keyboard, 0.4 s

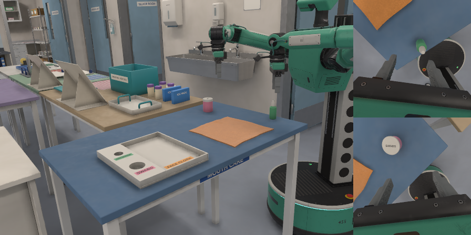R 206 288 1609, 0 100 0, 3 0 100, 84. L 433 323 1349, 0 100 -1, 15 1 99, 64. Base. Camera 1298, -2 31 95, 100 6 0

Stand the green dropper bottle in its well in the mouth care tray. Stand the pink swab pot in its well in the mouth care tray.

R> a46 f56 s38 e9 L> a1 f35 w27 e7
